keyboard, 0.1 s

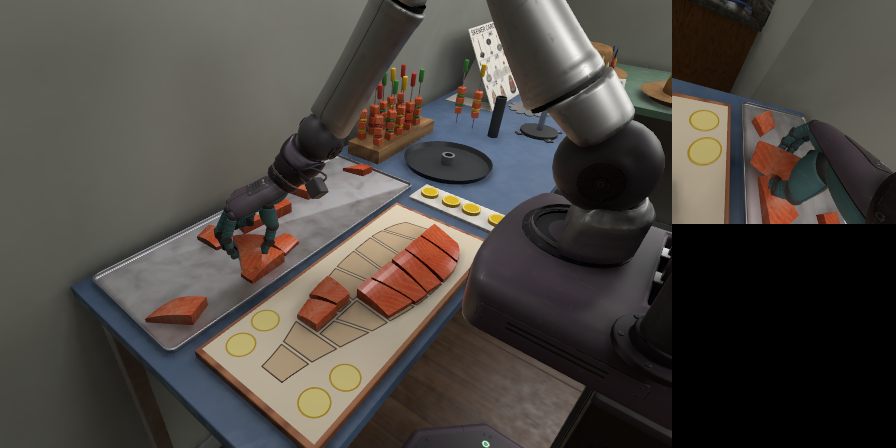R -144 481 604, -11 99 -3, -95 -11 -27, 38, tips 15 19 124, 23 71 125, 6 72 126, -10 41 61, -21 40 55. Base. Camera 571, 1 57 82, 100 -2 0

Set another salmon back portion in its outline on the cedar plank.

> d9 r1 w1 e5 j2 x15
